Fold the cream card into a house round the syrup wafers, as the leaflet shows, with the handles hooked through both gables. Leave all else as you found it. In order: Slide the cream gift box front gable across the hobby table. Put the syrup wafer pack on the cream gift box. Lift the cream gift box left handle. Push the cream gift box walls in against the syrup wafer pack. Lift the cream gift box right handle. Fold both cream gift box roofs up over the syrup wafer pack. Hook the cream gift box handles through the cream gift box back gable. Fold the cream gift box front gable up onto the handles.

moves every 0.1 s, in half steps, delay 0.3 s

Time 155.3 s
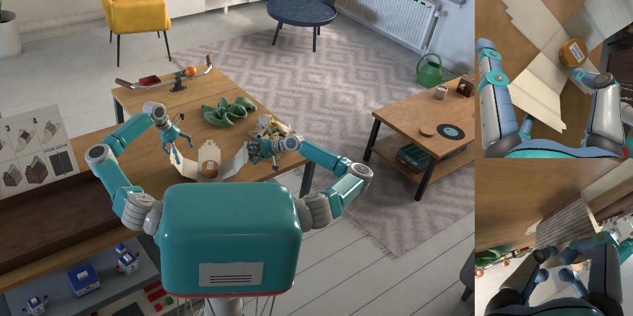C540 R529810631417551525445419482005t500501623i519500591m500519591r480500591e628785571 L460803628548588503588452503079t500545623i595500610m500453624r404500609e397773568

R464504498518486503500t500499501 L549476498511500495500m500501500
R461510497519484501500t500499501e472520512 L551478497513500496500
R460516498523482499500t500499501e469520514 L555482494514500498500
R458516498527482498500 L556486492515500500500m500500501
R457520496526480496500 L556490492516500499500
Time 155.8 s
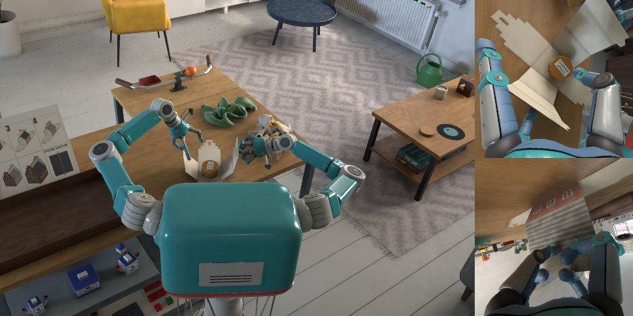C540 R519809631412543520452419465005t500501623i519500591m500519591r480500591e622791574 L471797628552585510585448500077t500546623i595500610m500455622r404500609e400772570

R460518498525480494500 L552492491516500499500
R468512497520486496500 L539494490513500500500r499500499
R479506498514492498500t500499500 L525496493508500500500
L513498496
R498500499502498499500
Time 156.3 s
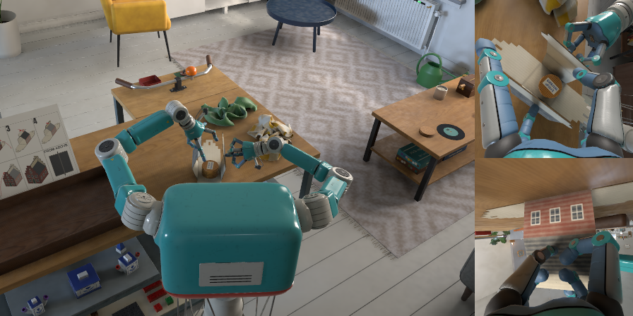C540 R508814630410542513459432439006t500500623i519500591m500519591r480500591e612797578 L486794627552582522585448493078t500546623i595500610m500454623r404500609e405771573

R499498498
hold
L499496498501500502500t500496499m500504499r499500499
L499498498502498506500t500495498m500505498
L500502500503496511500t500495497m500505497
